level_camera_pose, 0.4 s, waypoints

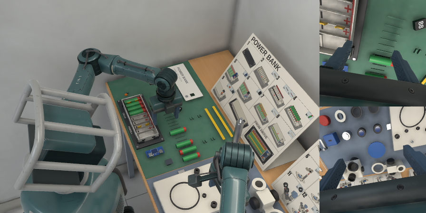R 154 855 415, 0 100 0, -36 0 93, 110. L 12 1069 863, -1 100 0, 93 1 37, 76. Base. Camera 1125, -1 76 65, 100 1 0
R538714354500600500464500593110 L503767466499600500593501537076 B500500500

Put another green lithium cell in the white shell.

L515767459500600500592500538076 B499500500
